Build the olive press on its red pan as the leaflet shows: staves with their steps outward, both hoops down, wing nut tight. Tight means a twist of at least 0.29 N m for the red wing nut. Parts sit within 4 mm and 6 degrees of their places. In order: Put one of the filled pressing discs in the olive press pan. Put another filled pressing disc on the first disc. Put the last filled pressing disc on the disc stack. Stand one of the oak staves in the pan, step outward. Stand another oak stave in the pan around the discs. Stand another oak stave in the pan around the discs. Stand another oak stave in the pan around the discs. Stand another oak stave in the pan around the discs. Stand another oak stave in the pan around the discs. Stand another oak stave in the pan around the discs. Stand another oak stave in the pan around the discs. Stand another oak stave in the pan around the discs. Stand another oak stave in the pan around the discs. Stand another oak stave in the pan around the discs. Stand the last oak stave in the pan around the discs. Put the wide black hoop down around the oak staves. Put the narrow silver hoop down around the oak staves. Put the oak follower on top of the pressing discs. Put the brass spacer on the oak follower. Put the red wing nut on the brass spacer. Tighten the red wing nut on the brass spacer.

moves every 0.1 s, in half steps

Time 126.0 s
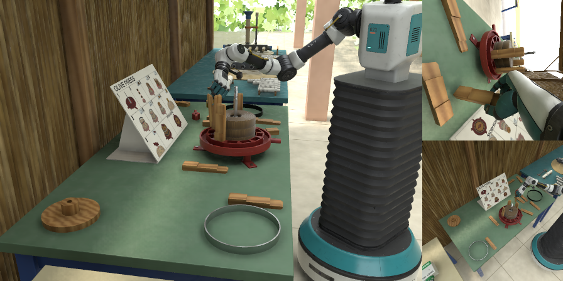C520 R498603642444579475541500409018t515524624i515569626m506544567r490541560l478540554e583579707

hold
hold
hold
R504496501496500507500t502509498i501491498m500500499
R507498501491500514500t502512497i501489497m500500498r500501498l500501498
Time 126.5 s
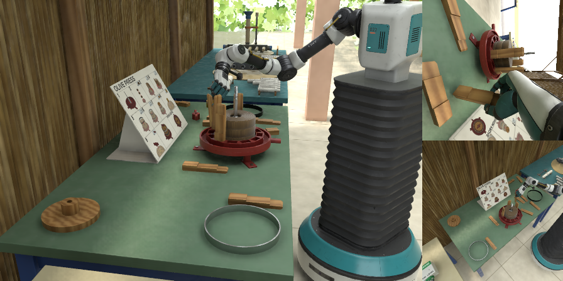C520 R498603642442577473541500409017t516524624i515569625m506544567r490541560l478540554e584579708

R509498502490500515500i501488497m500500497
R506498502491500514500t500512498r500501497l500501498
R504504501m500501498r500501498l500501498
R503508500t500509498i501491498l500500499
R501506498t500503499i500497499m500500501r500500501l500500501
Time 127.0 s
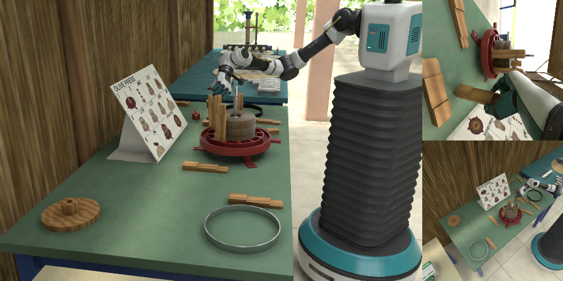C520 R498605642436571470541498409017t516524624i515569625m506545564r490543556l478541551e587580713

Rt500499500i500501500
Rt500497500i500503500
Rt500495500i500505500
hold
hold
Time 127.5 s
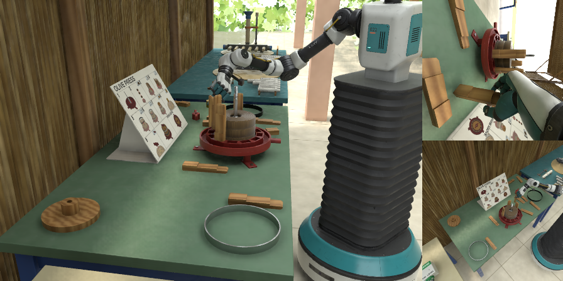C520 R498605642437571470541498409025t516519624i514574625m506544565r490543558l478541553e587580713

hold
Rt500496500i500505500m500499503r500500502l501499502
R500486497505500494500t500496500m500499505l501498503
R495474496509498486500m500500506r500497504l500500503
R492466494511500481500m500500505r500498504l501499504
R492470494513504482500t500499500m500500504r500500503l501499504
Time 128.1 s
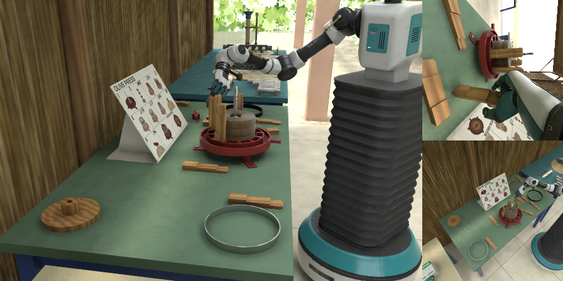C520 R497602642443577473541499409031t515515624i514579625m506544571r490540562l478540556e583579708

R495478493509516486500r500501503
R499488494505530491500r500500502
R503494497502544491500
R502494494502552491500r500499501
R501494493502556491500
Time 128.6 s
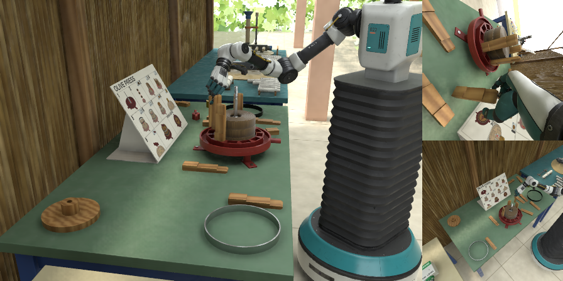C520 R496600641446584492514500401032t515515624i514579625m506543574r490540565l479539559e584582701

R501496493501560490500r500500501
R501496493498564490500
R499494494498566490500t500506500i501494500
R499494494498570490500t500512500i501488500
R499494494496572489500i500488500
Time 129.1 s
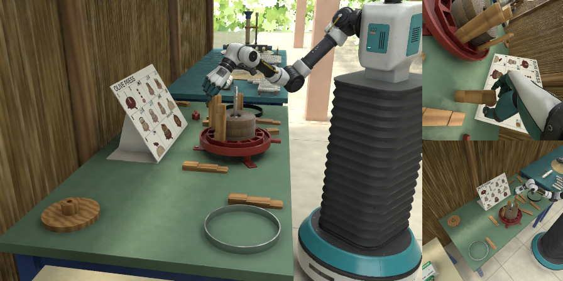C520 R496600641458589518460500409024t515520624i515574625m506543574r490540566l479539559e588589687

R499496494493574489500t500501500i500498500
R498494496494574492500t500505499i500494499m500500499r500500499l500500499
R497496497492568494500t500503500i500497500m500500501r500499500l500500501
R498496499494558495500r500500501
R498496499495542496500t499500500r500500501l500500501
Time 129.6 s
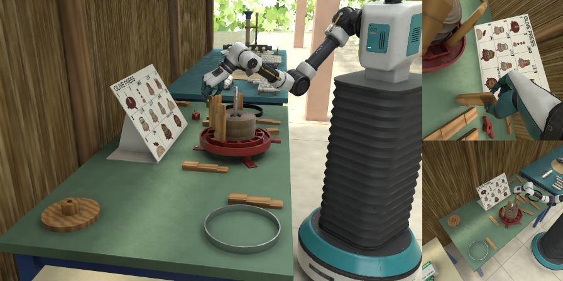C520 R496600641481593530415499447012t516527624i515566625m506543574r490540566l479539560e590588670

R501494498498526499500t500505499i501494499m500500498r500501498l500500498
Rt500504500i500495500m500501500r500500499l500500499
R503496500i500496500
R503496500500500500500t500502501i500497501m500500501r500500501
Rt499503500i500495500
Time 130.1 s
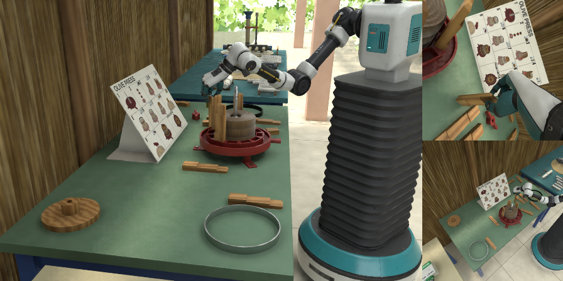C520 R496600641485594531409500458006t515531624i516561626m506544574r490540565l478539559e590587667

Rt500504500i501495500
Rt500505500i501494500
Ri501495500
Rt500503499i500496498
Rt501507497i501492496m500500498r500500498l501500499
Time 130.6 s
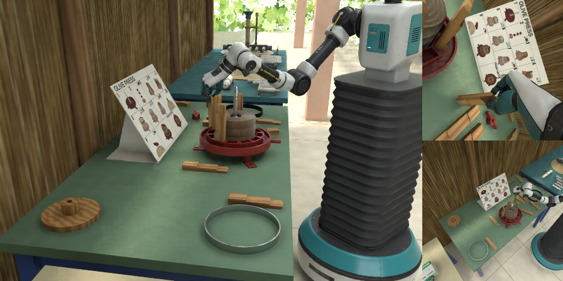C520 R496599640485594531409500458001t515534625i516556626m506543574r490540566l478539559e590587666

Rt501512496i502489495m500500497r500500497l501500497
Rm500500497
Rm500500497r500500497l501500497
Rm500500497r500500497
Rm500500497l500501498
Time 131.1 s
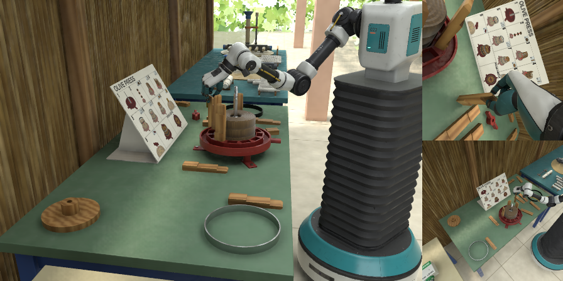C520 R496600640485594531409500458000t515535624i517555625m506544570r490540561l479539555e590587666

Rm500500497r500500497l500500498
hold
Rm500500497r500501497l500501498
R503488500
R503476500m500500497
R503458500t502511496m500501498r499501499l500501499
